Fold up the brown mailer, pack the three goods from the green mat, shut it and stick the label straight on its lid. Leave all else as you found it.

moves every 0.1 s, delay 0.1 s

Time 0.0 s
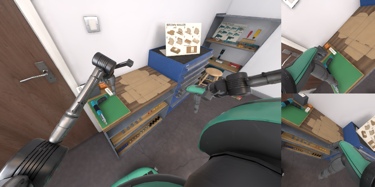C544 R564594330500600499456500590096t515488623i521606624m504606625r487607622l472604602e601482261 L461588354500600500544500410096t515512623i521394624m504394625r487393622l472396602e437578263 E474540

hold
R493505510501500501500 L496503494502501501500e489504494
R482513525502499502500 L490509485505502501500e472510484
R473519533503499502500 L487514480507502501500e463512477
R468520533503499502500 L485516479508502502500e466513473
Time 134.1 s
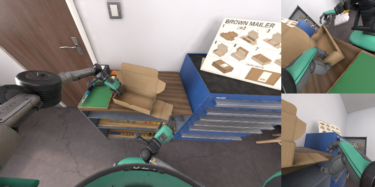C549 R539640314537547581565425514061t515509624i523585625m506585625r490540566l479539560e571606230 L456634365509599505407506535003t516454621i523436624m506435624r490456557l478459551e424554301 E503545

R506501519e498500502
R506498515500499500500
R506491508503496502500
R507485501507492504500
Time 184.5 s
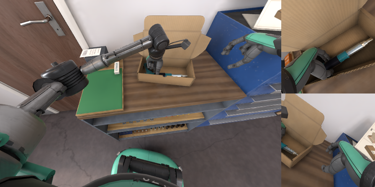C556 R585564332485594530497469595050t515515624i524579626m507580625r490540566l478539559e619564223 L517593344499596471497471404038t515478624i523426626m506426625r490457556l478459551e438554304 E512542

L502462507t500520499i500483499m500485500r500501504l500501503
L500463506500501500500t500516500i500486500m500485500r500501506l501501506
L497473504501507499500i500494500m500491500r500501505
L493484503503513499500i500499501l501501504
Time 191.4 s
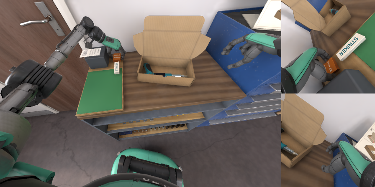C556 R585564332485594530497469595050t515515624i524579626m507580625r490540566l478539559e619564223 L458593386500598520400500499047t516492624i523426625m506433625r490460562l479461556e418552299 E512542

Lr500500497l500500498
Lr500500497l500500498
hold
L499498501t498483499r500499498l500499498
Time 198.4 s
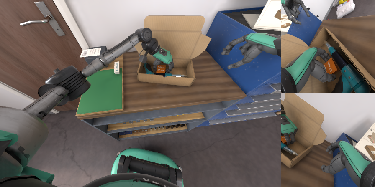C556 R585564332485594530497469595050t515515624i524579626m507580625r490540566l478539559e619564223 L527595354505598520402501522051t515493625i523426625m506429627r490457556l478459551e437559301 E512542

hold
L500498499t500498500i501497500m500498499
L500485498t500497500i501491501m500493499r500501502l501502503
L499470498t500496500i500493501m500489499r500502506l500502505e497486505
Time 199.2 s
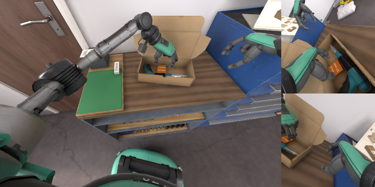C556 R585564332485594530497469595050t515515624i524579626m507580625r490540566l478539559e619564223 L526579352505598520402501521054t515487625i523419626m506418626r490460562l478461556e434553303 E512542

L460484495498494500500l501500502
L452491497498494500500r500499502l500500502
L450495499498495500500
L450496500499495500500l500500502e461497485
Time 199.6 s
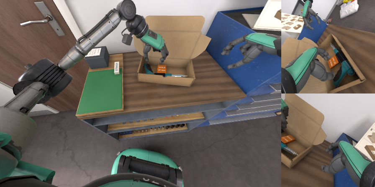C556 R585564332485594530497469595050t515515624i524579626m507580625r490540566l478539559e619564223 L508573350503598518401501512053t515487625i524419626m506419626r490460565l479461558e418553299 E512542

L449498501499495500500e463495483
L449498503498495500500e467495482
L452500506498494501500
L454504509498492501500
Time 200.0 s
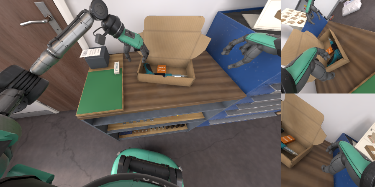C556 R585564332485594530497469595050t515515624i524579626m507580625r490540566l478539559e619564223 L486572351502599517400501504053t515487625i524419626m506419626r490460566l479461560e404551291 E512542

L457508513497490500500
L458511517497490500500
L461515519497491501500
L465515519498491501500
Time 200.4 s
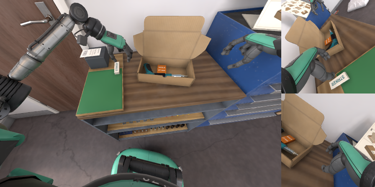C556 R585564332485594530497469595050t515515624i524579626m507580625r490540566l478539559e619564223 L467576357500599513400501490053t515487625i524419626m506419626r490460566l479461560e397551286 E512542

L478510512
hold
hold
L501499500
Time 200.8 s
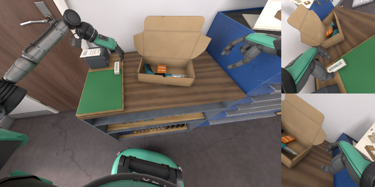C556 R585564332485594530497469595050t515515624i524579626m507580625r490540566l478539559e619564223 L459580361498599512401500484053t515487625i524419626m506419626r490460566l479461560e396551284 E512542

L501501501t500497500i500503500m500503500
L501511502i500501500m500502500l500500499
L501521503500502500500t501491499i500504499m500505499r500500498l500500498
L501523503t500499500i500501500m500501500r499500500l501500500
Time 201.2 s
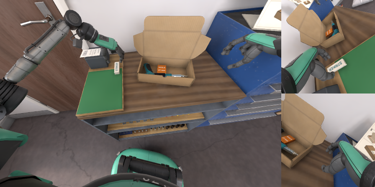C556 R585564332485594530497469595050t515515624i524579626m507580625r490540566l478539559e619564223 L460582361498599512401500484050t515485625i524421626m506421626r490460566l479461560e396551285 E512542

L500519502500501500500t500494499i500504499m500504499r500500499l501500500
L500516500t500502500i500501500m500501500r500500501l500500501e499502499
L500513499t500502500m499500500
L500507500m500499500
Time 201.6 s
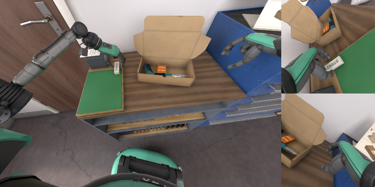C556 R585564332485594530497469595050t515515624i524579626m507580625r490540566l478539559e619564223 L460591362498599511401500486042t515481624i524424625m506424625r490460565l479461559e397554284 E512542

Li500499500m500499500
hold
hold
Lt500495500i500504500m500505500
hold
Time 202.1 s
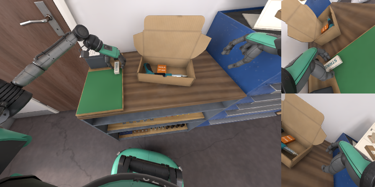C556 R585564332485594530497469595050t515515624i524579626m507580625r490540566l478539559e619564223 L460592362498599512401500486044t515482624i524424625m506424625r490460566l478461560e397554284 E512542

Lt500495500i500504500m500505500
Lt500496500i500504500m500505500
Lt500497500i500504500m500505500
Lt500497500i500499500m500505500
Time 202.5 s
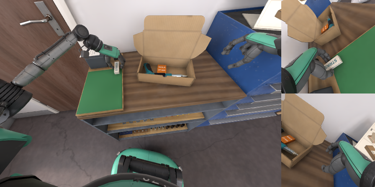C556 R585564332485594530497469595050t515515624i524579626m507580625r490540566l478539559e619564223 L460592362498599512401500486033t515477624i524428625m506431625r490460566l478461560e397554284 E512542

Lt500496500m500505500
Lt500496500m500505500
Lt500501500m501500500
Lt500496499i500503500m500502499l501500499
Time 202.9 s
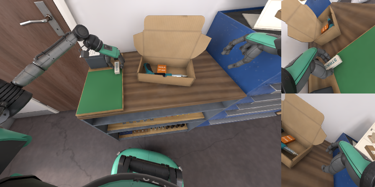C556 R585564332485594530497469595050t515515624i524579626m507580625r490540566l478539559e619564223 L460592362498599512401500486030t516475625i524426625m506434626r490460566l478461560e397554284 E512542

Lt500490498i500506500m500504498r500500497l501500497
Lt501486497i499507499m499506498
Lm499507498r500500497l501500497
Lt500489497i499508498m500510497r500500497l501500498
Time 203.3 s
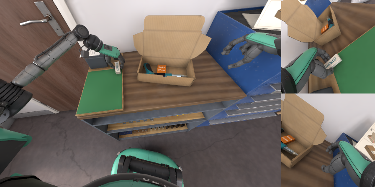C556 R585564332485594530497469595050t515515624i524579626m507580625r490540566l478539559e619564223 L460592362498599512401500486025t517471624i523429625m506433626r490460563l479461557e397554284 E512542

Lt499490497m500511496l500500498
Lt498490497r500500497l500500498
Lr500500497l500500498
L498498500
L498497500t498489497r500499498l500499498
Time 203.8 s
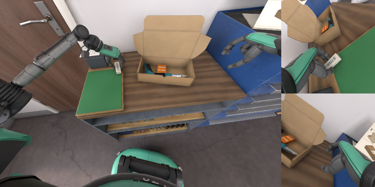C556 R585564332485594530497469595050t515515624i524579626m507580625r490540566l478539559e619564223 L460592362499599512401500486024t517471624i523429625m506434626r490460559l479461554e397554284 E512542

L498496500
L500496499
Lt499487496i500503499r499499499l500499499
hold
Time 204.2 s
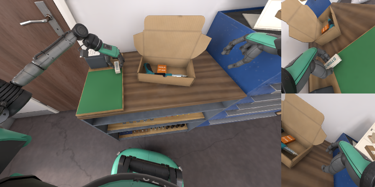C556 R585564332485594530497469595050t515515624i524579626m507580625r490540566l478539559e619564223 L460591362498599512401500486023t516472624i523432625m506435625r490459558l479460552e397554284 E512542

L500499500
Lr500499499l500499499
hold
hold
L501488499
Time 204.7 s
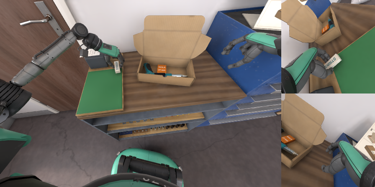C556 R585564332485594530497469595050t515515624i524579626m507580625r490540566l478539559e619564223 L460591362498599512401500486023t516471624i523432624m506434625r490458556l478458551e397554284 E512542

L502477497
L505470492
L509470488500498500500
L512476490500492500500t498487497i500503500m500511496r500499500
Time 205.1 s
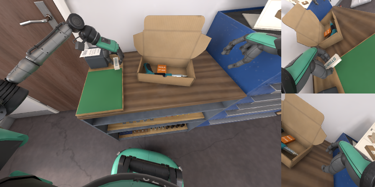C556 R585564332485594530497469595050t515515624i524579626m507580625r490540566l478539559e619564223 L462580359498599512401500485023t516471624i523432624m506434625r490458556l478458551e396551284 E512542

L514485493500486500500
L516490494500483500500
L517492494500482500500
L519493495500482500500
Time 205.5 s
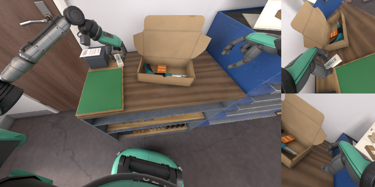C556 R585564332485594530497469595050t515515624i524579626m507580625r490540566l478539559e619564223 L468575356495599511407500462023t515472624i524432625m507435625r490457556l478458551e395549284 E512542

L521494495500482500500
L522495495500483500500e507497507
L523496495500483500500
L524497495500482500500
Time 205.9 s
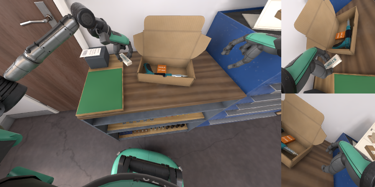C556 R585564332485594530497469595050t515515624i524579626m507580625r490540566l478539559e619564223 L478573355492599509420500440023t515472624i524432625m507435625r490457556l478458551e398549287 E512542

L527498495500482500500
L530499497500482500500
L533500497500483500500
L537501498500483500500t500487496
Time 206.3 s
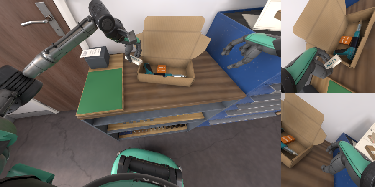C556 R585565332485594530497469595050t515515624i524579626m507580625r490540566l478539559e619564223 L490573353491599507439499421023t515472624i524432625m507435625r490457556l478458551e408551294 E512542

L541502499500482500500
L544503499501482500500
L544504500501483501500e548498517
L542504500500485501500e547496514
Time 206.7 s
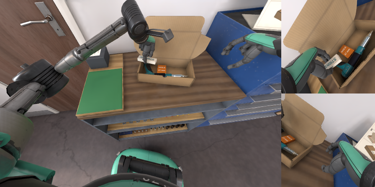C556 R585564332485594530497469595050t515515624i524579626m507580625r490540566l478539559e619564223 L509574353489599504462499408023t515472624i524432625m507435625r490457556l478458551e427552302 E512542

L540504501500488500500e544497509
L538505501501493500500
L533505501
L520504501
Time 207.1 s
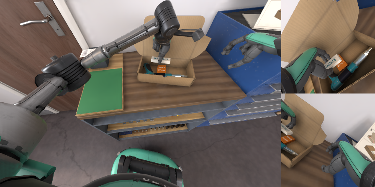C556 R585564332485594530497469595050t515515624i524579626m507580625r490540566l478539559e619564223 L525576354488599503473499404023t515472624i524432625m507435625r490457556l478458551e445550305 E512542

L507501501
hold
hold
hold
